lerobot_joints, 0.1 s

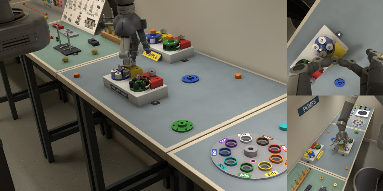R joints -10 40 -1 124 -4 20 -38, 480 74 82, -1 0 -100, 75 66 -1, 18, tips 0 -22 158, 30 102 173, 0 19 159, -30 111 169. Torso joints 925. Base. Camera -175 -1113 602, 45 78 -44, 84 -54 -10
{"j1.pos": -10.4, "j2.pos": 39.5, "j3.pos": -0.6, "j4.pos": 123.6, "j5.pos": -3.6, "j6.pos": 19.9, "j7.pos": -37.9, "grip.pos": 12, "thumb_x.pos": 0.0, "thumb_y.pos": -22.3, "thumb_z.pos": 158.0, "index_x.pos": 30.3, "index_y.pos": 101.6, "index_z.pos": 173.3, "middle_x.pos": 0.0, "middle_y.pos": 18.8, "middle_z.pos": 159.3, "ring_x.pos": -30.3, "ring_y.pos": 110.5, "ring_z.pos": 168.6, "t1.pos": 925.0, "forward.pos": 0.0, "left.pos": 0.0, "turn_left.pos": 0.0}

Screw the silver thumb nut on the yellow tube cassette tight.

{"j1.pos": -16.3, "j2.pos": 39.9, "j3.pos": -7.4, "j4.pos": 123.8, "j5.pos": 11.5, "j6.pos": 19.7, "j7.pos": -22.7, "grip.pos": 2, "thumb_x.pos": 0.0, "thumb_y.pos": -9.4, "thumb_z.pos": 150.8, "index_x.pos": 30.3, "index_y.pos": 99.2, "index_z.pos": 173.9, "middle_x.pos": 0.0, "middle_y.pos": -1.1, "middle_z.pos": 148.3, "ring_x.pos": -30.3, "ring_y.pos": 109.8, "ring_z.pos": 168.1, "t1.pos": 924.2, "forward.pos": 0.0, "left.pos": 0.0, "turn_left.pos": 0.0}
